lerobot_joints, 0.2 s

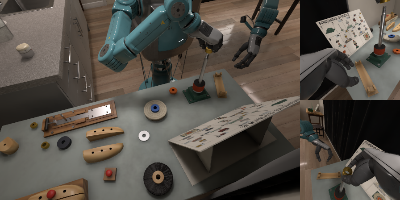R joints 85 35 -45 113 81 -83 50, 484 -52 287, -23 39 -89, 87 50 0, 14, tips 15 28 124, 15 67 125, 6 45 63. L joints 100 66 -97 119 88 -38 35, 482 161 131, -20 -41 -89, -90 44 0, 33, tips 15 -23 124, 23 -71 125, 7 -71 125. Torso joints 210. Base. Camera 865 -467 661, -56 22 -80, 43 90 -5
{"right_j1.pos": 85.1, "right_j2.pos": 34.9, "right_j3.pos": -45.5, "right_j4.pos": 113.5, "right_j5.pos": 81.2, "right_j6.pos": -83.1, "right_j7.pos": 49.7, "right_grip.pos": 14, "right_thumb_x.pos": 15.5, "right_thumb_y.pos": 27.6, "right_thumb_z.pos": 124.4, "right_index_x.pos": 15.3, "right_index_y.pos": 67.4, "right_index_z.pos": 125.3, "right_middle_x.pos": 6.4, "right_middle_y.pos": 45.1, "right_middle_z.pos": 63.1, "left_j1.pos": 99.8, "left_j2.pos": 66.1, "left_j3.pos": -96.7, "left_j4.pos": 119.3, "left_j5.pos": 88.3, "left_j6.pos": -37.7, "left_j7.pos": 34.9, "left_grip.pos": 35, "left_thumb_x.pos": 15.0, "left_thumb_y.pos": -22.7, "left_thumb_z.pos": 124.1, "left_index_x.pos": 23.4, "left_index_y.pos": -70.9, "left_index_z.pos": 125.1, "left_middle_x.pos": 6.6, "left_middle_y.pos": -71.3, "left_middle_z.pos": 125.5, "t1.pos": 209.6, "forward.pos": 0.0, "left.pos": 0.0, "turn_left.pos": 0.0}

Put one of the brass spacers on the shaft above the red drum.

{"right_j1.pos": 84.9, "right_j2.pos": 34.9, "right_j3.pos": -45.3, "right_j4.pos": 113.4, "right_j5.pos": 81.4, "right_j6.pos": -82.9, "right_j7.pos": 49.7, "right_grip.pos": 0, "right_thumb_x.pos": 16.3, "right_thumb_y.pos": 37.4, "right_thumb_z.pos": 122.3, "right_index_x.pos": 16.5, "right_index_y.pos": 57.6, "right_index_z.pos": 123.1, "right_middle_x.pos": 6.4, "right_middle_y.pos": 45.1, "right_middle_z.pos": 63.7, "left_j1.pos": 99.7, "left_j2.pos": 66.1, "left_j3.pos": -96.7, "left_j4.pos": 119.3, "left_j5.pos": 88.3, "left_j6.pos": -37.7, "left_j7.pos": 34.9, "left_grip.pos": 35, "left_thumb_x.pos": 15.7, "left_thumb_y.pos": -23.5, "left_thumb_z.pos": 123.8, "left_index_x.pos": 23.4, "left_index_y.pos": -70.8, "left_index_z.pos": 125.1, "left_middle_x.pos": 6.5, "left_middle_y.pos": -72.0, "left_middle_z.pos": 125.2, "t1.pos": 209.6, "forward.pos": 0.0, "left.pos": 0.0, "turn_left.pos": 0.0}
